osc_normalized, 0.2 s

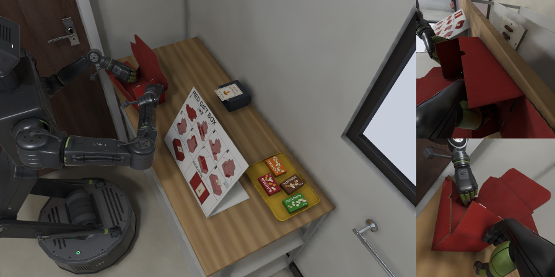R 510 83 79, 25 25 -93, 30 90 33, 42, tips 15 17 125, 20 71 124, 4 76 125, -12 78 122, -27 79 109. L 488 312 29, 73 19 -66, -24 97 1, 0, tips 18 -42 124, 16 -54 125, 7 -45 62, -10 -43 56, -22 -42 51. Base. Camera 234 -984 1188, 29 54 -79, 90 -44 3

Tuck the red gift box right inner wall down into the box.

[0.002, 0.011, -0.031, -0.170, -0.011, 0.222, -0.01, 0.000, 0.000, 0.000, 0.004, 0.012, 0.004, 0.000, 0.000, 0.000, 0.000, 0.000, 0.000, 0.000, 0.000, 0.000, -0.003, -0.002, 0.003, 0.000, 0.000, 0.000, 1.00, 0.000, 0.000, 0.000, 0.000, 0.000, 0.000, 0.000, 0.000, 0.000, 0.000, 0.000, 0.000, 0.000, 0.000, 0.000, 0.000, 0.000, 0.000]
